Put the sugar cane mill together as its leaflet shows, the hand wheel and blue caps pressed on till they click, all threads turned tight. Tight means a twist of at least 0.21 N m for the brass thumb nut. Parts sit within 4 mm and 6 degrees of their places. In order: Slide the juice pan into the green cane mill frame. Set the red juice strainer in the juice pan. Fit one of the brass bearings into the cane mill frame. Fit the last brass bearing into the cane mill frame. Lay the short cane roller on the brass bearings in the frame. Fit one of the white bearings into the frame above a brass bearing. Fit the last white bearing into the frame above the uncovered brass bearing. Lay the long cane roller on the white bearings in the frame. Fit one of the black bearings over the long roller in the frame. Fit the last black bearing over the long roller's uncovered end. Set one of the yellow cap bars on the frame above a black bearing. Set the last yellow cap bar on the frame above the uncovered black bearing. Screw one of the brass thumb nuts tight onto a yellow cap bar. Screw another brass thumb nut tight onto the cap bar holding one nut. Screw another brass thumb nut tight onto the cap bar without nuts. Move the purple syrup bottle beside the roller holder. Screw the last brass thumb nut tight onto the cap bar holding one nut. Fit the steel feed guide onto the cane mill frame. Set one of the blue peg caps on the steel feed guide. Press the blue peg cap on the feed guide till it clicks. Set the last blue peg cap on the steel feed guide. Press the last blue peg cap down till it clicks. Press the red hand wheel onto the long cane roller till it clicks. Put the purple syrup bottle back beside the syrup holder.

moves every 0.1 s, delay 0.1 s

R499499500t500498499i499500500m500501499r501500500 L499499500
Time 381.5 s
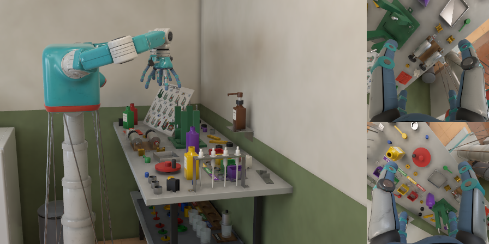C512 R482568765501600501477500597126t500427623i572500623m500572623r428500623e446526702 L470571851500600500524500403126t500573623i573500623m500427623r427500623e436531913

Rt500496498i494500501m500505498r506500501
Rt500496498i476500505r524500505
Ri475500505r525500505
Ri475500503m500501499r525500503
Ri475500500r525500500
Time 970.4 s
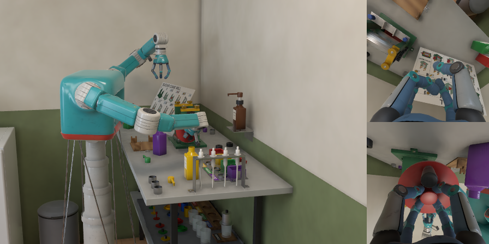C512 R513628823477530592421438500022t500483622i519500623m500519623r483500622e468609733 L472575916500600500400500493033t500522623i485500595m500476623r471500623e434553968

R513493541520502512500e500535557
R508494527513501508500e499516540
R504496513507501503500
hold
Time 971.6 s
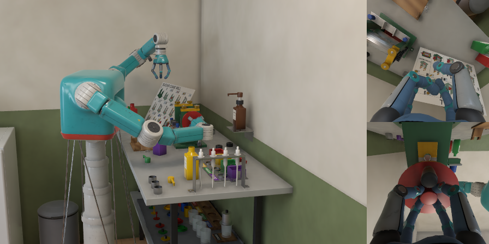C512 R517625842476500597431429483022t500483622i519500623m500519623r483500622e468619753 L472575916500600500400500493033t500522623i485500595m500476623r471500623e434553968

R496498510i463501472m501463472r534501474
R497498508i463501472m501463472r534501474
Ri463501472m502463471r534501473
Ri463501472m502463471r534501473
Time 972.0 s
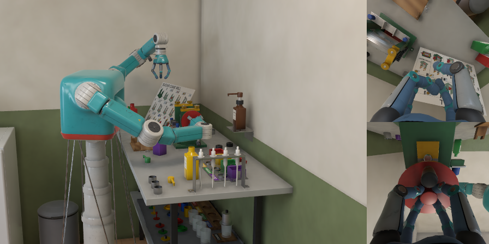C512 R516625846476500597431429483022t500483622i519500623m500519623r483500622e468619755 L472575916500600500400500493033t500522623i485500595m500476623r471500623e434553968

Ri463501472m502463471r534501473
Ri463501472m502463472r534501474
R499498501t500529479i459501465m501459464r538501467
R498498503t500533473i455501456m501455455r542501458
R497498506t500533472i455501454m501455453r543501456
R497497510i455501454m501455453r543501456
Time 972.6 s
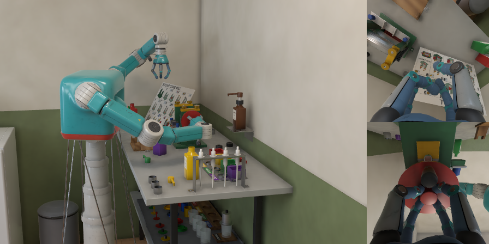C512 R516625846476500597431429483022t500483622i519500622m500518622r484500622e468619756 L472575915500600500400500493033t500522623i485500595m500476623r471500623e434553968

R496497512500501500500i455501454m501455453r543501456
R495497513
R494497517i455501455m501455454r543501456
R493497520
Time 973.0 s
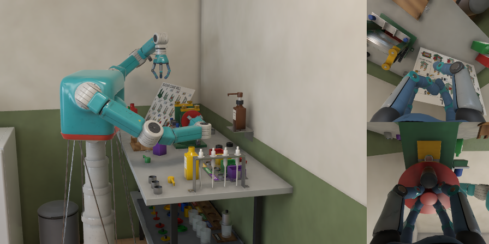C512 R516625848478500597431429484022t500483621i519500622m500518622r484500621e467620756 L472575915500600500400500493033t500522623i485500595m500476623r471500623e434553968

R493498521
hold
hold
R492497522
R491497524
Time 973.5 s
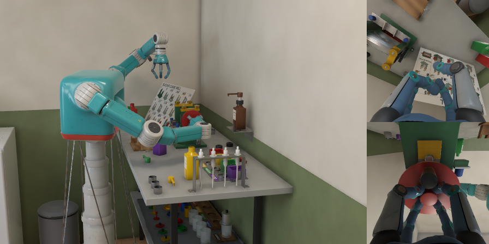C512 R516625848478500598431429484021t500483621i519500622m500518622r484500621e468620757 L472574914500600500400500493033t500522623i485500595m500476623r471500623e434553968

R490497525
R490497526
R490497526500499499500
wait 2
R491497521e501499507
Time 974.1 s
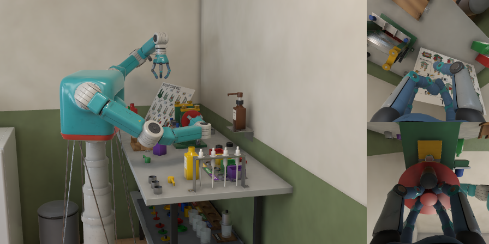C512 R516625848478500598431429484021t500483621i519500621m500518621r484500621e467620757 L472574914500600501400500493033t500522623i485500595m500476623r471500623e434553968

R493497516e501499504
R495497509e501500502
R496497503
R498498500
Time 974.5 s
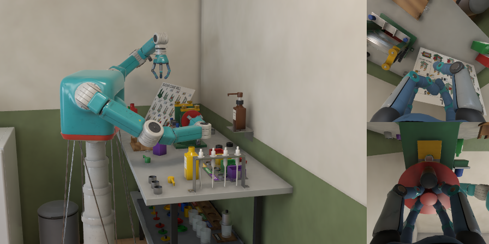C512 R516625848477500597431430484022t500483621i519500622m500518622r484500621e468619756 L472575915500600500400500493033t500522623i485500595m500476623r471500623e434553968

R498498497
R499498496
R500498495
hold
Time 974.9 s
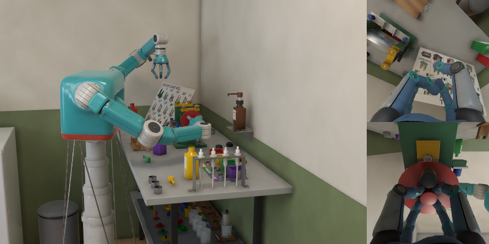C512 R516625847477500597431430484022t500483621i519500622m500518622r484500621e468620755 L472575916500600500400500493033t500522623i485500595m500476623r471500623e434553968

hold
R500498497
hold
R500498498
R500498500
R500498502
hold
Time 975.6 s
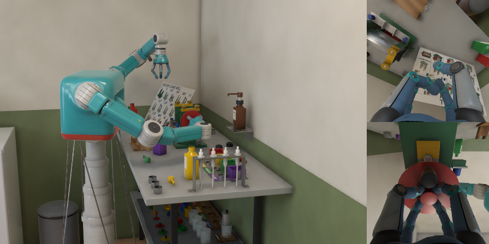C512 R516625847477500597431430484022t500483621i519500622m500518622r484500621e468620755 L472575916500600500400500493033t500522623i485500595m500476623r471500623e434553968

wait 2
Rt500519489i471500482m500471482r527500482
Rt500501500i499500500m500499500r501500500
Rt500499500i501500500m500501500r499500500
Rt500498500i502500500m500502500r498500500
Rt500497499i502500499m500502499r497500499
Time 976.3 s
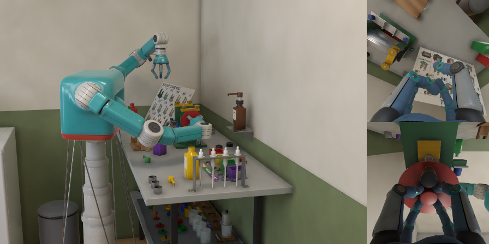C512 R517625847477500597431430484027t500480622i522500623m500521623r481500622e468619755 L472575916500600500400500493033t500522623i485500595m500476623r471500623e434553968

Ri502500500m500502500r497500500
Rt500498500i502500500m500502500
hold
Rt500501500m500502500
Rt500501500i502500500
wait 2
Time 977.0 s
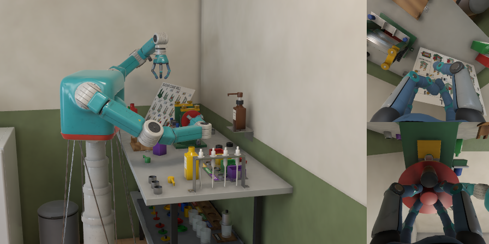C512 R516625847477500597431430484031t500479621i524500622m500523622r479500622e468619755 L472575916500600500400500493033t500522623i485500595m500476623r471500623e434553968

hold
Ri500500501
hold
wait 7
R501499493
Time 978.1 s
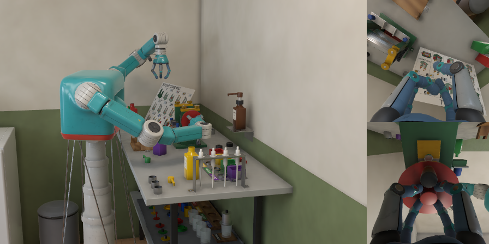C512 R516625847477500597431430484031t500479621i524500623m500523622r479500622e468619755 L472575916500600500400500493033t500522623i485500595m500476623r471500623e434553968

R502499485
R504499480r499500500
R503499481t500498501i501500500m500502501r497500501
R502499488t500496501r496500501
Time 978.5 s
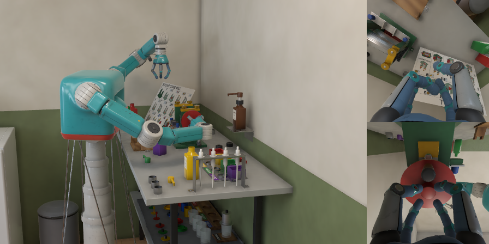C512 R518625841477500597431430484031t500479622i524500623m500523622r478500622e467620751 L472575916500600500400500493033t500522623i485500595m500476623r471500623e434553968

Ri502500500m500502501
Rt500497501
Rm500501500r498500500
R498497500499500500500t500495500i505500500m500505500r495500500
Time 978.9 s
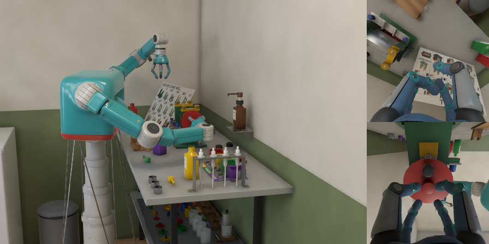C512 R518625839477500597431430484037t500475623i526500623m500525623r475500623e467620751 L472575916500600500400500493033t500522623i485500595m500476623r471500623e434553968

R494494499494500499500t500495500m500505500r494500500e502493486
R488491496487500499500m500505500e503486474
R479487493477500498500e505472461
R471484491469501496500r499500500e509455457
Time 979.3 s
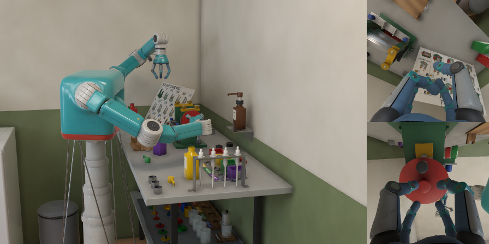C512 R513623837477519596430429498047t500470623i530500623m500530623r469500623e469613741 L472575916500600500400500493033t500522623i485500595m500476623r471500623e434553968

R465486490465501496500e511440463
R463490490464502496500
R462493490463503496500
R462496490463503495500
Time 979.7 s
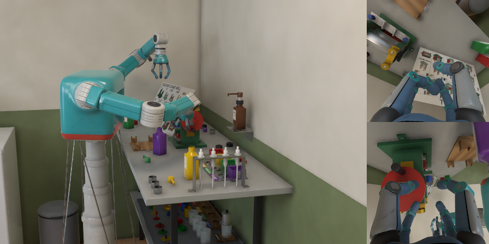C512 R498620832483566573426443535048t500470623i530500623m500531623r469500623e473586729 L472575916500600500400500493033t500522623i485500595m500476623r471500623e434553968

R462497490463503495500
R463497490463504495500e507441530
R463497491464505494500e505445540
R465497492467504494500e502454544
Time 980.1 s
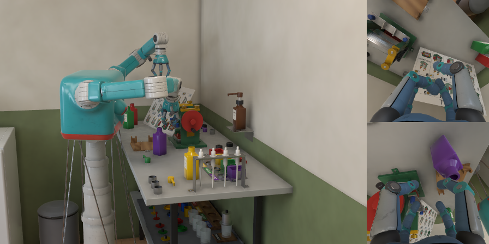C512 R481620826495597523425481564048t500470623i530500623m500531623r469500623e476560740 L472575916500600500400500493033t500522623i485500595m500476623r471500623e434553968

R472497493473503494500
R482498495482503496500
R491499497491502498500
hold
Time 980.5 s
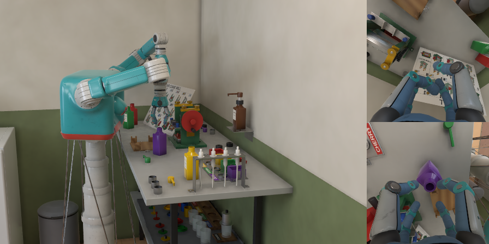C512 R475620824501600500427500569048t500470623i530500623m500531623r469500623e475550753 L472575916500600500400500493033t500522623i485500595m500476623r471500623e434553968

hold
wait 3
R498499501
hold
hold
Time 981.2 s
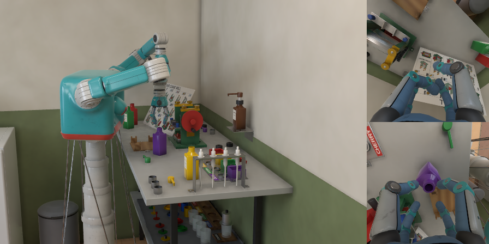C512 R474620824500600500427500569048t500470623i530500623m500531623r469500623e476550753 L472575916500600500400500493033t500522623i485500595m500476623r471500623e434553968

hold
R500503501500502500500
R500508501500504500500
R499514501500504500500
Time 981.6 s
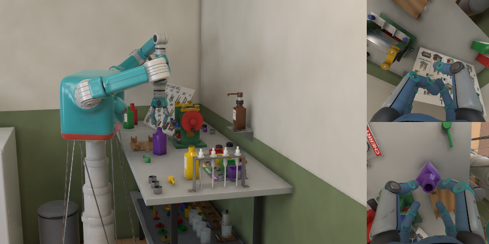C512 R475622824500600500429500571048t500470623i530500623m500531623r469500623e476551754 L472575916500600500400500493033t500522623i485500595m500476623r471500623e434553968

R499518500500503500500
R500516500
R499512500
R499506500
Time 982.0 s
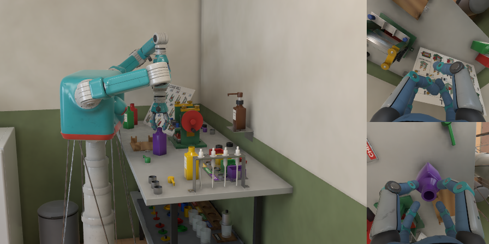C512 R475629824500600500431500572048t500470623i530500623m500531623r469500623e477555755 L472575916500600500400500493033t500522623i485500595m500476623r471500623e434553968

hold
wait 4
R500498499
hold
hold
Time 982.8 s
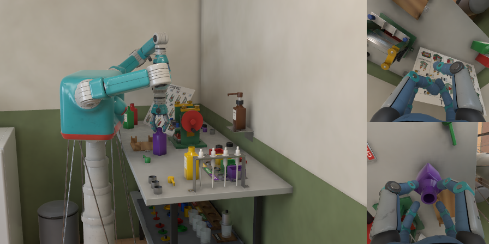C512 R475629824500600500431500572048t500470623i530500623m500531623r469500623e477555754 L472575916500600500400500493033t500522623i485500595m500476623r471500623e434553968

hold
Rt500508500i492500500m500492500r508500500
Rt500512500i488500500m500488500r512500500
Rt500512500m500488500r512500500
Rt500512500i488500500m500488500r512500500
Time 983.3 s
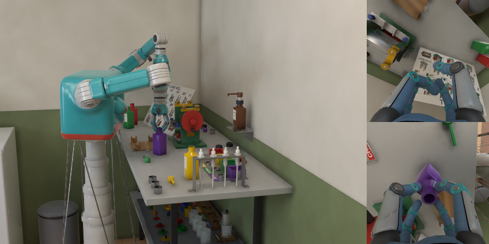C512 R475629824500600500431500572029t500480623i522500623m500522623r478500623e477555754 L472575916500600500400500493033t500522623i485500595m500476623r471500623e434553968

Rt500504500i496500499m500496499r504500499
Rt500505496i489500494m500490494r510500494
Rt500511492i480500488m500481488r516500489
Rt500513491i479500487m500480488r518500489
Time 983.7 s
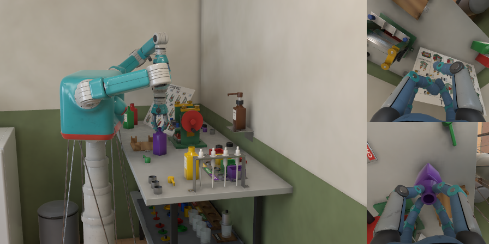C512 R475630824500600500431500572022t500483622i519500622m500518622r484500621e477556754 L472575916500600500400500493033t500522623i485500595m500476623r471500623e434553968

Rt500512493i480500489m500482490r516500491
Rr515500492
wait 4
R499497500
hold
hold
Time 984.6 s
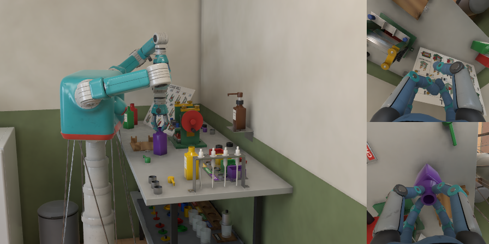C512 R475629824500600500431500572021t500483621i519500622m500518622r484500621e477556754 L472575916500600500400500493033t500522623i485500595m500476623r471500623e434553968

hold
R499492500
R499487500
R499485500
R498485500t500512493i479500488m501480489r516500492
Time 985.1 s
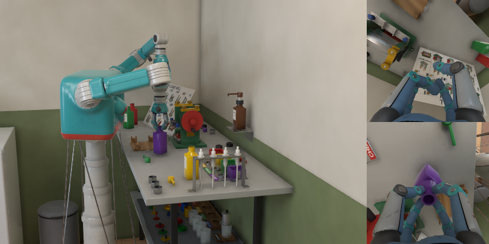C512 R475626824500600500431500572021t500483621i519500622m500518622r484500621e477554754 L472575916500600500400500493033t500522623i485500595m500476623r471500623e434553968

R499489500t500514492i476500486m501478487r518500490
Rt500516490i474500483m501475484r521500487
Rt500517490i473500482m501474483r523500486
Rm501474483
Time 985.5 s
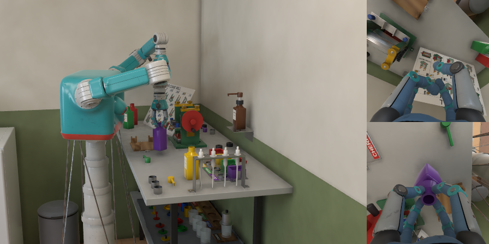C512 R475624824500600500431500572020t500484621i518500622m500518622r484500621e476553754 L472575916500600500400500493033t500522623i485500595m500476623r471500623e434553968

Rm501474483
hold
hold
R499499500
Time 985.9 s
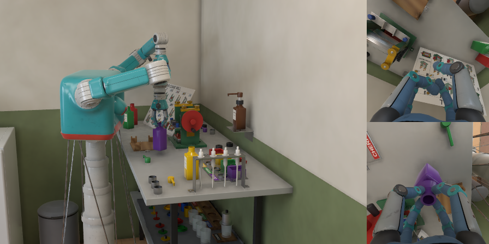C512 R475624824500600500431500572020t500484621i518500622m500517621r484500621e476553754 L472575916500600500400500493033t500522623i485500595m500476623r471500623e434553968

hold
hold
hold
R509497501500503500500
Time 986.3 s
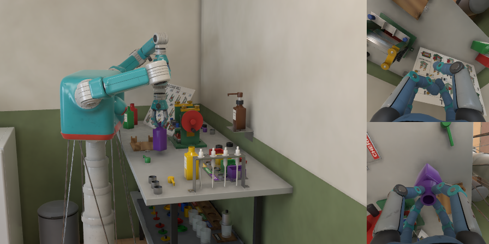C512 R475624824500600500431500572020t500484621i518500622m500517621r484500621e476553754 L472575916500600500400500493033t500522623i485500595m500476623r471500623e434553968

R520497501500506500500e500500502
R536497501500511500500e501503503
R550496502500515500500e502505506
R558495502500517500500e503508511
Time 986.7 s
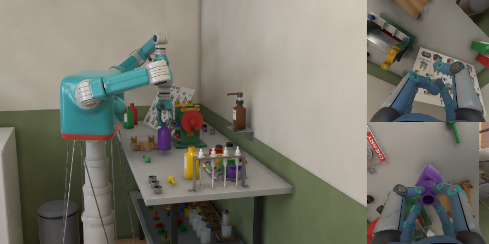C512 R486624825500600500440500580020t500484621i518500621m500517621r484500621e477554755 L472575916500600500400500493033t500522623i485500595m500476623r471500623e434553968

R558496502500518500500e503509515
R552498502500517499500i474499483m501474484r522499487e504511520
R543500502500513499500e503512519
R527504501500508499500e502509514
